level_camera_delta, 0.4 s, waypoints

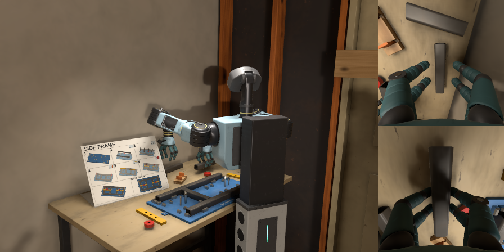R 106 632 2011, 0 100 0, 73 0 -69, 25, tips 18 -20 130, 19 21 131, -19 21 131, -19 -21 131. L -122 586 1993, 0 100 0, -80 0 61, 42, tips 18 29 131, 19 -29 131, -19 -29 131, -19 30 131. Base. Camera 1531, 0 19 98, 100 -1 0

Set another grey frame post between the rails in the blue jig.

R551470417500434499486t500525489i500464480m500464479r500535481 L501500499501500499499t500500500i500500500m500500500r500500500 B500500500
